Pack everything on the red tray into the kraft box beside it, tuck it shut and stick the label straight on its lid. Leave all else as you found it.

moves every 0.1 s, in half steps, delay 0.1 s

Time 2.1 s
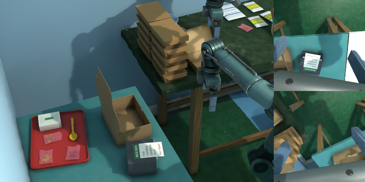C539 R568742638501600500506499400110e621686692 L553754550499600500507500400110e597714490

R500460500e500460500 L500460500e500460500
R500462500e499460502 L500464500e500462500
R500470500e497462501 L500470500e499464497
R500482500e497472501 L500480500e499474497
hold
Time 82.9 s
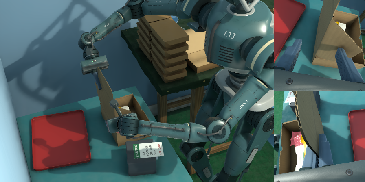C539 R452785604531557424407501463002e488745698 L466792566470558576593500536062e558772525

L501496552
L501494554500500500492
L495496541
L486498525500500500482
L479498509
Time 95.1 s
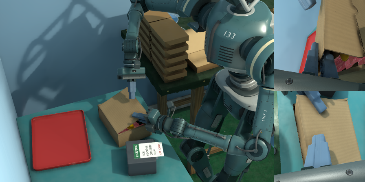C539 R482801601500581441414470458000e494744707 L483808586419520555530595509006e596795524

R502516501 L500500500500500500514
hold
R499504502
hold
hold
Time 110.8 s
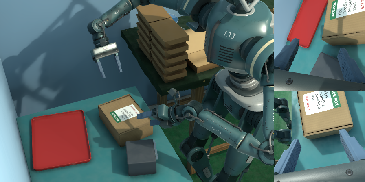C539 R461789631529579446412500453070e498737714 L494792561420549533559575531070e601780505

hold
hold
hold
hold
hold
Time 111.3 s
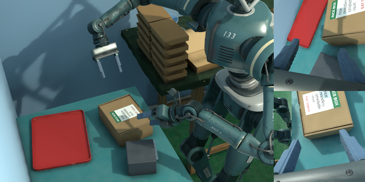C539 R461789631529579446412500453070e498737714 L494792561420549533559575531070e601780505

hold
hold
hold
hold
hold
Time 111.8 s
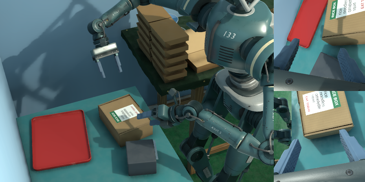C539 R461789631529579446412500453070e498737714 L494792561420549533559575531070e601780505

done
